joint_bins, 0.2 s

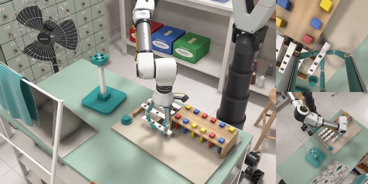R joints 87 12 -118 64 -82 65 -135, 585 -5 42, 1 -4 -100, 99 11 0, 28, tips 0 -17 200, 17 13 200, -18 12 201. Torso joints 516. Base. Camera 1234 598 907, -52 -60 -61, -74 67 -2

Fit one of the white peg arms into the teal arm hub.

128 128 128 128 128 128 128 18 128 129 127 128 126 127 129 126 127 128 128 128 128
